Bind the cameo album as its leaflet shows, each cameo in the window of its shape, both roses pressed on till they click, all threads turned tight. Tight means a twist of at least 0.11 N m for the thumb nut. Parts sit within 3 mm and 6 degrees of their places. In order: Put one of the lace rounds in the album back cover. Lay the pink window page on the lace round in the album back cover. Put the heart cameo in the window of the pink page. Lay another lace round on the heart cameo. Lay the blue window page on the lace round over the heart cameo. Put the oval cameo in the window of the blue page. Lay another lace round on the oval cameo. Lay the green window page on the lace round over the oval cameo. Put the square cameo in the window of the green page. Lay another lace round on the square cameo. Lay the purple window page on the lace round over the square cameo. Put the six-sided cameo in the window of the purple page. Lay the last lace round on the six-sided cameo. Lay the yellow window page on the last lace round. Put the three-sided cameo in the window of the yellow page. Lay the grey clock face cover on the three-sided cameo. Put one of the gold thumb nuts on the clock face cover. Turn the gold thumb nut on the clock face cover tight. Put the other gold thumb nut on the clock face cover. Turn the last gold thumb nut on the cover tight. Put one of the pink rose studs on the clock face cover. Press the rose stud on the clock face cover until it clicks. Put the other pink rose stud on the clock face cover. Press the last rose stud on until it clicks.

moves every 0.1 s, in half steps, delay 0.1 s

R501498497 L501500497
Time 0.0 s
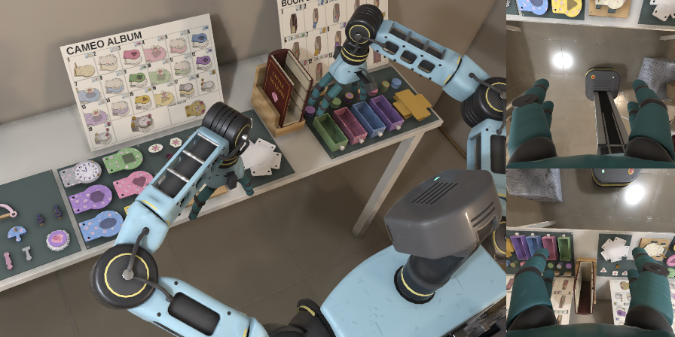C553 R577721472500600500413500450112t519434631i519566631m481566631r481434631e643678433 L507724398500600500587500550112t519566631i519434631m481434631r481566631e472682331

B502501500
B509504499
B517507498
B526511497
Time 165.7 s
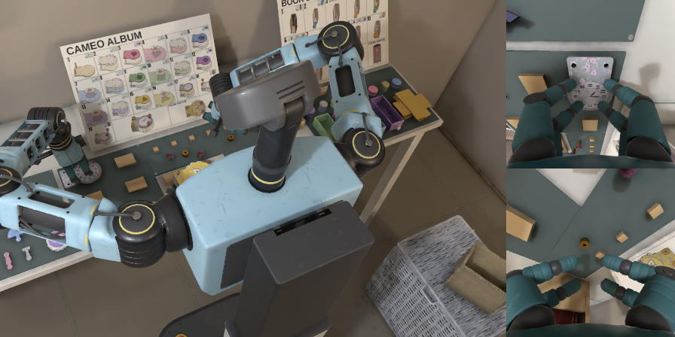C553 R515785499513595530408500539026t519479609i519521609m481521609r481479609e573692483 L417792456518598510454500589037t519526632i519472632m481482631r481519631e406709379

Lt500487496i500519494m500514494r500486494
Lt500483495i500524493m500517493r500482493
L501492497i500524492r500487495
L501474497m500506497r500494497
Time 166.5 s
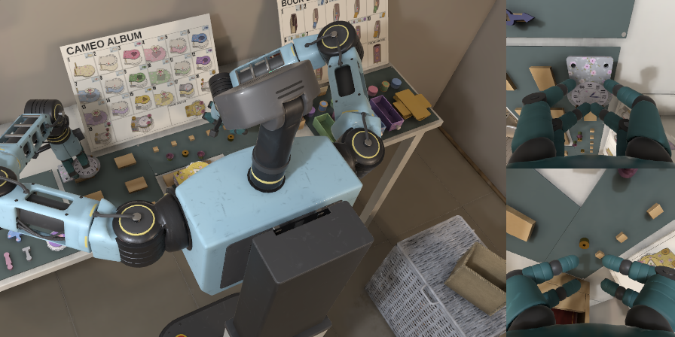C553 R515785499513595530408500539026t519479609i519521609m481521609r481479609e573692483 L417783456518598510454500589037t519526631i519472632m481494626r481506626e406707377

L589422500
R502500499 L618452499
L635480498e509482531
Re495494498 L644494498
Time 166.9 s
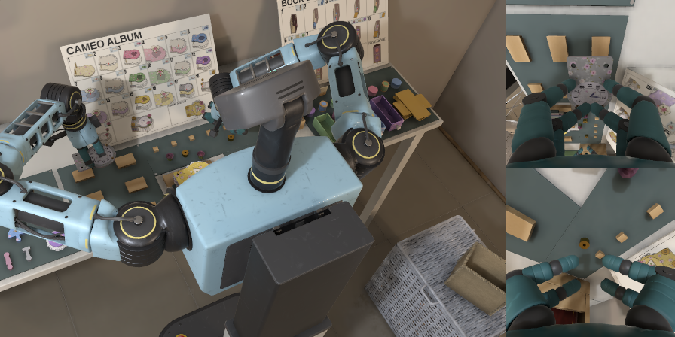C553 R515785499513595530408500539026t519479609i519521609m481521609r481479609e573692483 L431771456518598510454499589037t519526631i519472632m481494627r481506627e406702376

L646498497
L648498496499502498500
L648500496
L648500498
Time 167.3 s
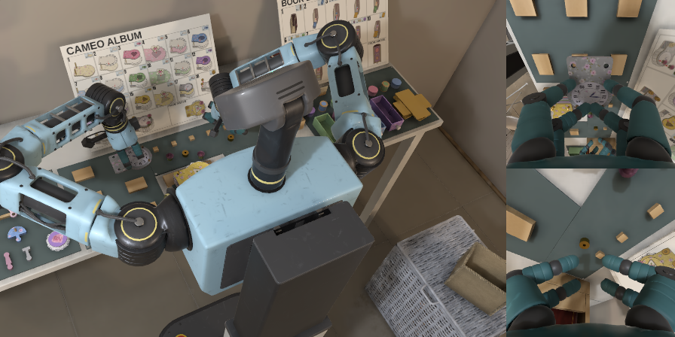C553 R515785499513595530408500539026t519479609i519521609m481521609r481479609e573691483 L455771456518598510454500589037t519526631i519472632m481494627r481506627e408699384

L647498498
L646498497
L640500498
L630502496
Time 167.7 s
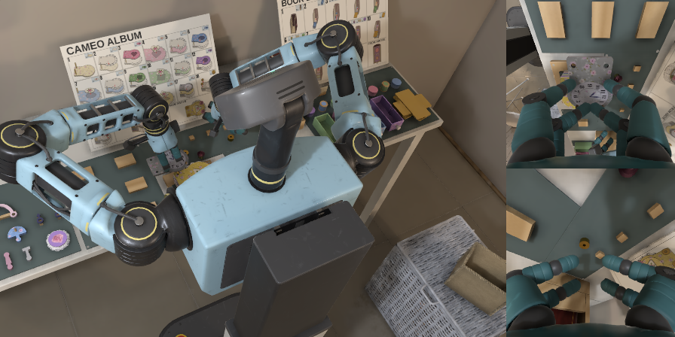C553 R515785499513595530408500539026t519479609i519521609m481521609r481479609e573691483 L479771456518598509454500589037t519526631i519472632m481494627r481506627e414699398

L604510498
L570520497
L538524496
hold
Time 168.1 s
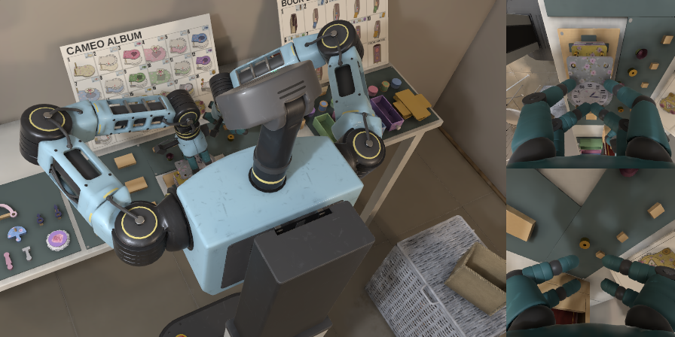C553 R516785499513595530408500539026t519479609i519521609m481521609r481479609e573691483 L495773456518598509455500589037t519526631i519472632m481494627r481506627e423699409

L505508497
hold
hold
hold
hold
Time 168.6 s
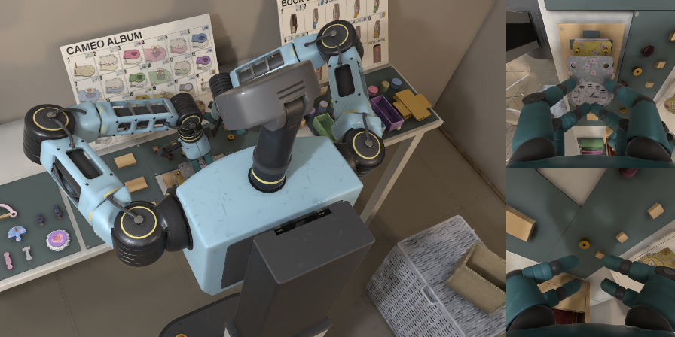C553 R515785499513595530408500539026t519479609i519521609m481521609r481479609e573691483 L496775456519598509455500589037t519526631i519472632m481494627r481506627e424701411

hold
L498500496
hold
hold
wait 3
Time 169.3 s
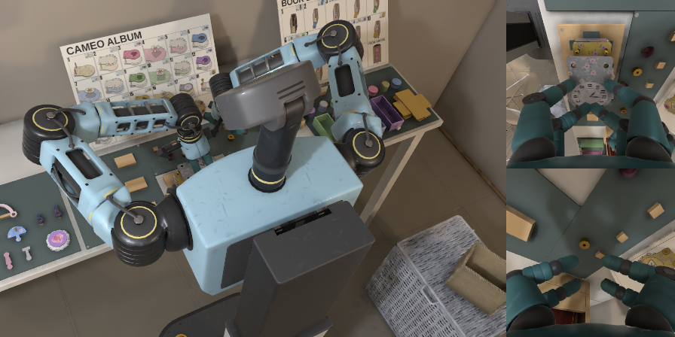C553 R515785499513595530408500539026t519479609i519521609m481521609r481479609e573691483 L496775456519598509455500589037t519526631i519472632m481494627r481506627e424701410

hold
L495506498
L489514496
L486520494
L487522493
L491520496
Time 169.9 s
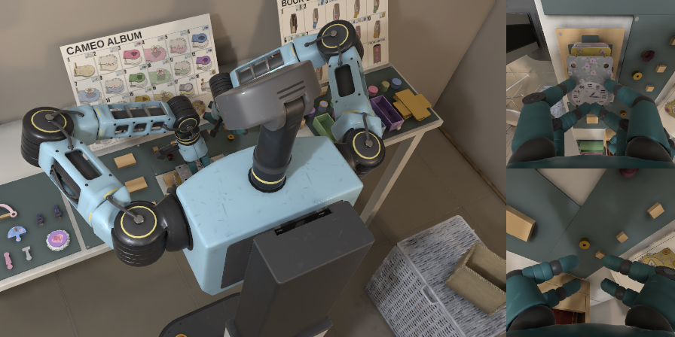C553 R515785499513595530408500539026t519479609i519521609m481521609r481479609e573691483 L495777455519598509455500589037t519526631i519472632m481494627r481506627e423702410

L496518497
hold
hold
hold
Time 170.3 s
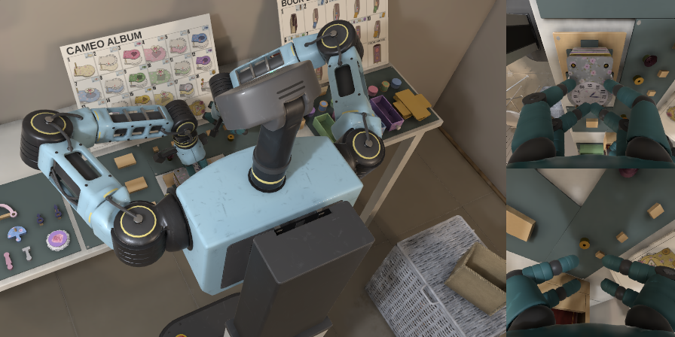C553 R515785499513595530408500539026t519479609i519521609m481521609r481479609e573691483 L494780455519598509455500589037t519526631i519472632m481494627r481506627e423703409

hold
L501504497
L501508497
L499510498
L500510500
hold
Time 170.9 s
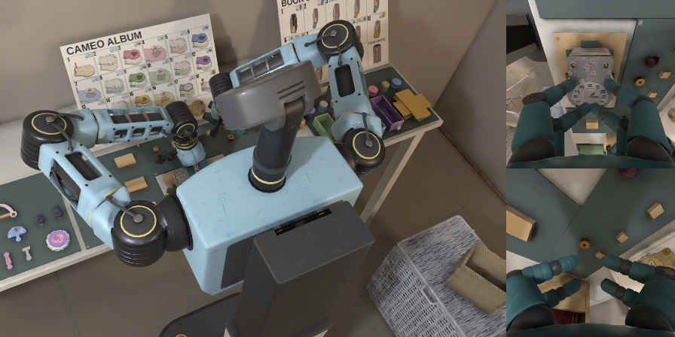C553 R515785499513595530408500539026t519479609i519521609m481521609r481479609e573691483 L494781455519598509455500589037t519526631i519472632m481494627r481506627e423704409

hold
L501500497
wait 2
Lt500487496i500521494m500502499r500499499
Lt500499499i500507498m500487504r500513504
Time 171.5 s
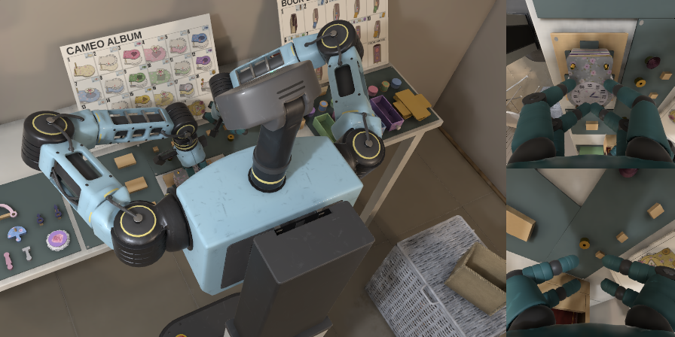C553 R515785499513595530408500539026t519479609i519521609m481521609r481479609e573691483 L494782455519598509455500589037t519525631i519472632m481494627r481506627e423704410

Lt500513500i500491500m500470505r500530505
Lt500517500i500485500m500465504r500534504
Lt500516500i500483499
R499500498 L499496498t500508500i500490500
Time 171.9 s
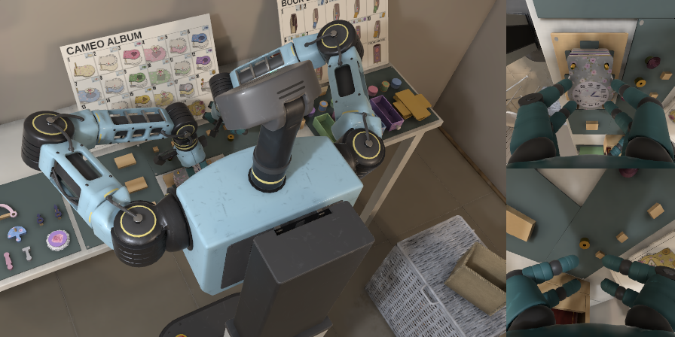C553 R515785499513595530408500539026t519479609i519521609m481521609r481479609e573691483 L494782455519598509455500589059t519539631i519463632m481466632r481534632e423704410

R489500492 L496486496t500502500
R474504484 L488474490i500499500
R453506472 L470464479
R435510463500498500500 L448458468499500503500r500501500
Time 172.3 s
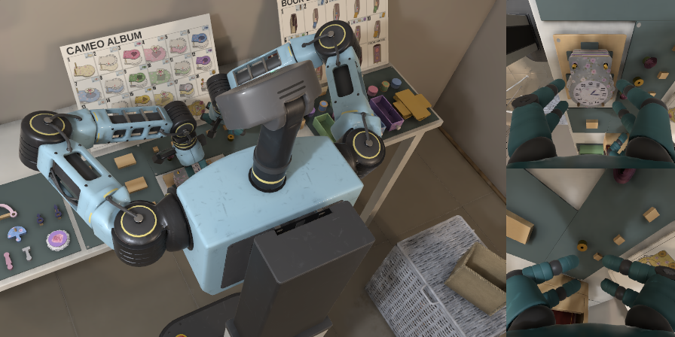C553 R513785498513595530408500539026t519479609i519521609m481521609r481479609e571691483 L493780455519598509455500589070t519543631i519457631m481457631r481542631e422703409

R415512455 L425460452e449472429
R405516449 L409462443
R404516447 L399464436
R415514451 L395466434497500504500
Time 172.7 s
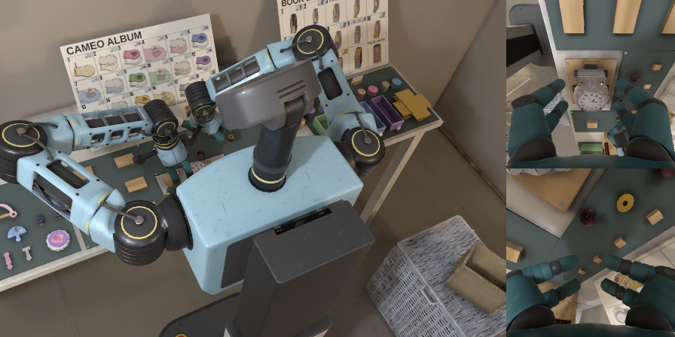C553 R499788491513594530408501538026t519479609i519521609m481521609r481479609e559694481 L480773447518598510454500589070t519543631i519457631m481457631r481543631e415699398

R437510462 L395466434
R455506473 L398468435
R476504483 L408470441
L419474449497502504500
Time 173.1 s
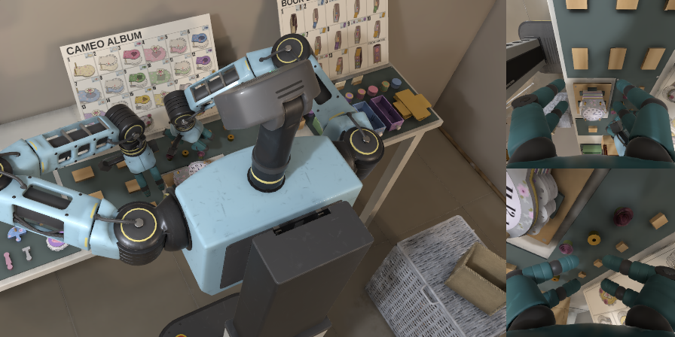C553 R488789485513594530408501538026t519479609i519521609m481521609r481479609e548698477 L463767437517598509454499589070t519543631i519457631m481457631r481543631e406698377

L437480460
L456486470
L476492483
L489496492
